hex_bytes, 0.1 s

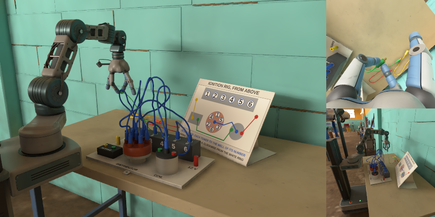R -224 337 1572, 1 100 1, 68 -1 73, 8, tips 0 -14 157, 103 0 153, 0 13 157, -102 0 153. Base. Camera 529, -1 27 96, 100 2 0

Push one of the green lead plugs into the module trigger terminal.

7C96CD7ED80480782CFFF800800800800800800800800800800800800800800800
